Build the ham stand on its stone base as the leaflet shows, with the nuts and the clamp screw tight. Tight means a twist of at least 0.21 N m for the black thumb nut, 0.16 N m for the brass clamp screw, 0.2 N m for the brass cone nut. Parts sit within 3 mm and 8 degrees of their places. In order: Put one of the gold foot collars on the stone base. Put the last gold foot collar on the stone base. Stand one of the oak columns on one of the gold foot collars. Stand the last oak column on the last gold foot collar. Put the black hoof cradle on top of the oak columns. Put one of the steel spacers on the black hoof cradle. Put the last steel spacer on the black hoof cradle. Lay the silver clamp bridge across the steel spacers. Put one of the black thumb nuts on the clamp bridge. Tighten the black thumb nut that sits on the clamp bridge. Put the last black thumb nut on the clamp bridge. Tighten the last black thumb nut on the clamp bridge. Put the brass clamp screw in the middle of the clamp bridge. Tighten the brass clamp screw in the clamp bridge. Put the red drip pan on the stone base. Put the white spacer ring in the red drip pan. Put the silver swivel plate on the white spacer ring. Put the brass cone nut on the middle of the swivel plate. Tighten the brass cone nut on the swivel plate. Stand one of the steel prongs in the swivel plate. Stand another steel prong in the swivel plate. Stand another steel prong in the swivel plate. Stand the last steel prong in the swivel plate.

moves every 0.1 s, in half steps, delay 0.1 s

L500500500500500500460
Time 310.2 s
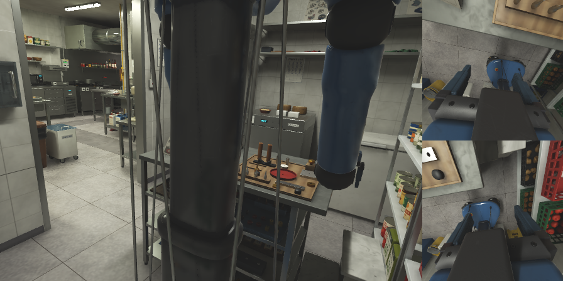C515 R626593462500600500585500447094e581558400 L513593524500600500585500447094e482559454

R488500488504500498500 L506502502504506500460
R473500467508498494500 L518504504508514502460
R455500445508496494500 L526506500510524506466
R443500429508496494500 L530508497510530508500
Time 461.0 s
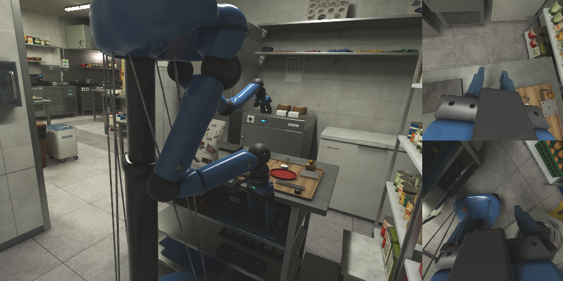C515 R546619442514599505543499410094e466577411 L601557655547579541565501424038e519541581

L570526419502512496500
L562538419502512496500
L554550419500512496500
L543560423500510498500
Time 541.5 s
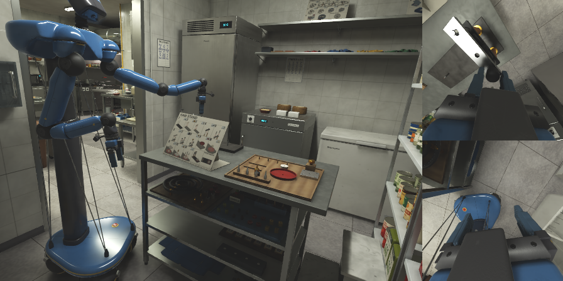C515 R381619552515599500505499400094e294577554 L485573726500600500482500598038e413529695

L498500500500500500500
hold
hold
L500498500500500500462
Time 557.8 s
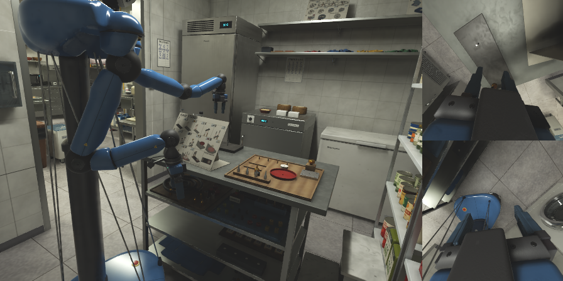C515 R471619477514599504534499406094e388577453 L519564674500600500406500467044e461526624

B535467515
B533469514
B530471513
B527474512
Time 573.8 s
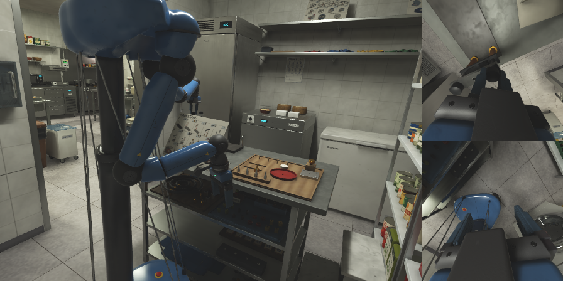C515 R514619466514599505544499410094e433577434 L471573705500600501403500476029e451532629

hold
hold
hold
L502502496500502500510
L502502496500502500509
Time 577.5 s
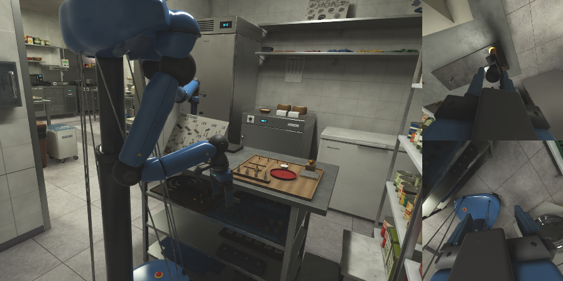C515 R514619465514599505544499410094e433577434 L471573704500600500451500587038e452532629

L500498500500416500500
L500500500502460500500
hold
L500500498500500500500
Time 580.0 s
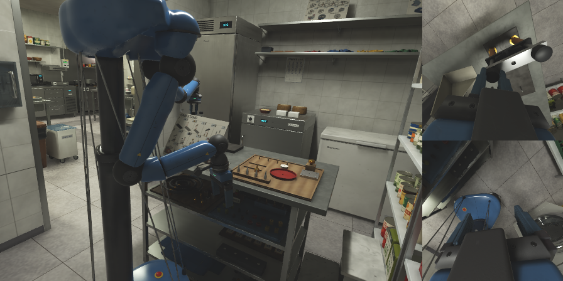C515 R514618466514599505544499410094e433577434 L471573704500600501597500524028e451533629

L502498498500610502500
L502498498500610502500
L500498498500610502500
L500498498500610502500
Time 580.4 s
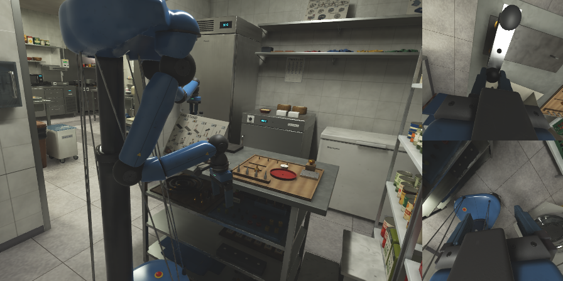C515 R514618466514599505544499410094e433577434 L471573704501600501583500444028e451533629

L500498498500610502500
L502498498502608502500
L502498498502608502500
L502498498502610502500
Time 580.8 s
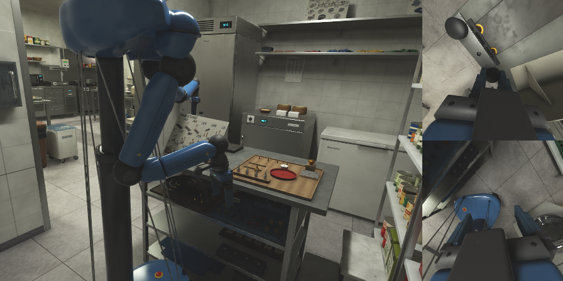C515 R514619466514599505544499410094e433577434 L471573704500600500514500401028e451532629

L502498498502610502500
L502498498502610500500
L502498498500610500500
L500498498500610500500
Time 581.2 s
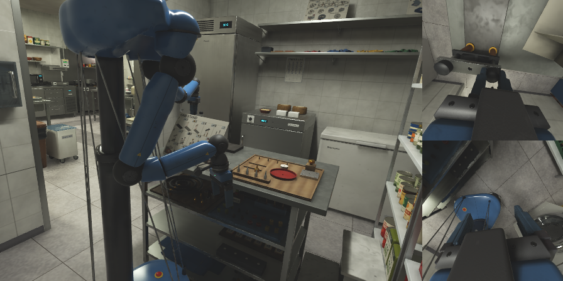C515 R514619466514599505544499410094e433577434 L471573704500600500436500423028e452532629

L500498498500610500500
L502498498500610500500
L502498498500584500500
L502498498500540500500
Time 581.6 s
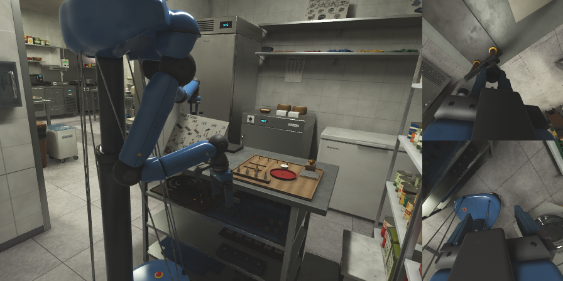C515 R514619466514599505544499410094e433577434 L471573704500600500400500494028e451532629

hold
hold
L502498498500500500510
hold
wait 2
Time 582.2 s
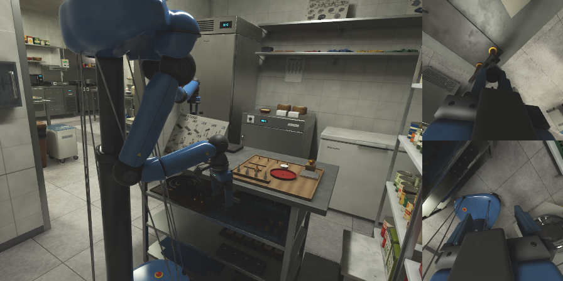C515 R514618466514599505544499410094e433577434 L471573704500600500400500504028e451532629

hold
hold
L498500500500490500500
L498500502500452500500
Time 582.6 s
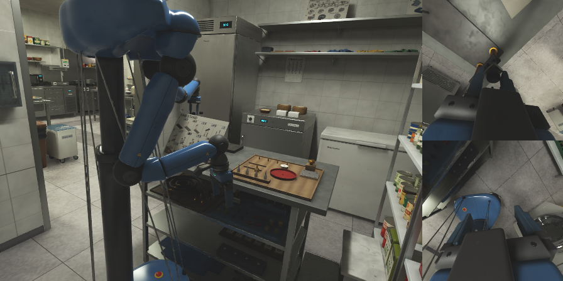C515 R514619465514599505544499410094e433577434 L472573704500600500400500504038e452532629

L498500500500412500500
L500500500500394500500
L500500500500392500500
L500498500500392500500
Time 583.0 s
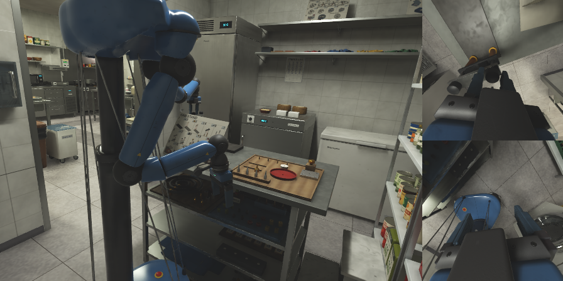C515 R514619465514599505544499410094e433577434 L471573704500600500413500450038e452532629

L500498500502390498500
L500498500502390498500
L498500498500390500500
L500500498498390500500
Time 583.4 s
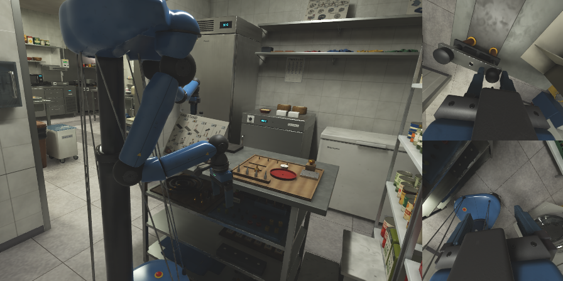C515 R514619465514599505544499410094e433577434 L471573704500600501478501402038e451533628

L500500500500390498500
L500500500500392498500
L500500500500392500500
L500498500500390500500
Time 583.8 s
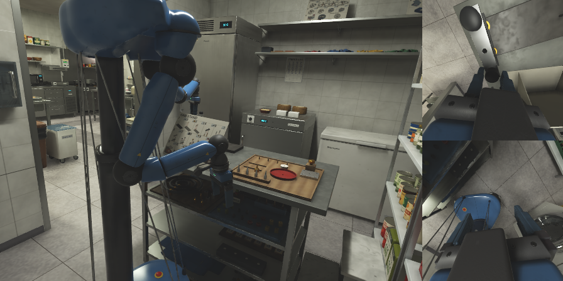C515 R514619465514599505544499410094e433577434 L471573704500600501558500418038e451533629

L500498500500390498500
L500500500500390498500
L500500500500392500500
L500500498500392500500
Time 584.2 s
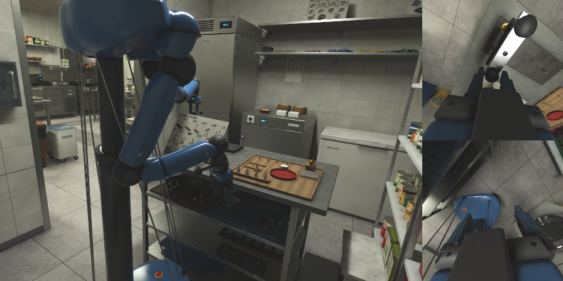C515 R514619465514599505544499410094e433577434 L471573704500600501599500489038e451533629

L500498498500390498500
L500500500500390498500
L498500500500390500500
L500498500500390500500
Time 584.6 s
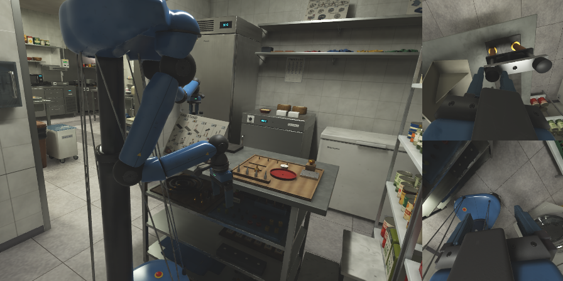C515 R514619465514599505544499410094e433577434 L472573704500600501575500566038e452533629

L500498500500390498500
L500500500500390498500
L500500500500392500500
L500498500500392500500
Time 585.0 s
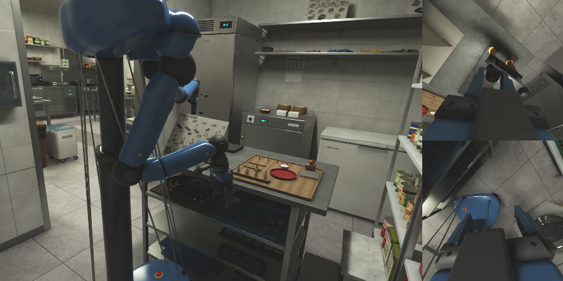C515 R514619465514599505544499410094e433577434 L471573704500600500501500600038e451532629

L500498500500390500500
L500500500500390500500
L500500500502398500500
L500498500502438500500
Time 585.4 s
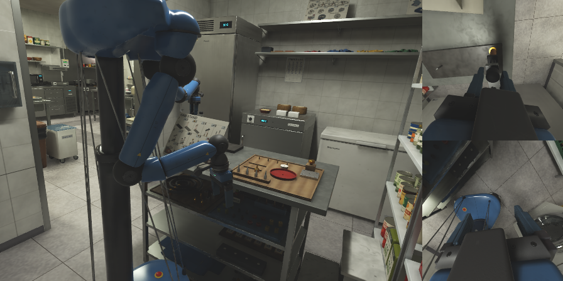C515 R514619465514599505544499410094e433577434 L471573704500600500427500568038e452532629

L500500498500480500500
hold
L500500500500500500500
hold
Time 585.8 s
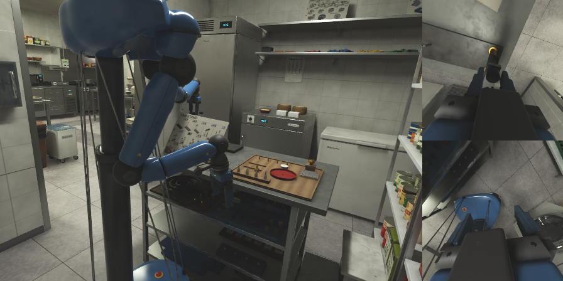C515 R514619465514599505544499410094e433577434 L472573704500600501411499545038e452533629

L500498500500500500462
hold
hold
hold
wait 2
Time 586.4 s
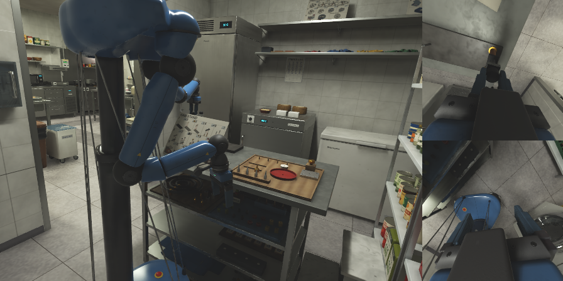C515 R514619466514599505544499410094e433577434 L471573704500600501411499545029e452532629

L500500498500508500500
L500500498500546500500
L500500498500588500500
L502500498500606500500
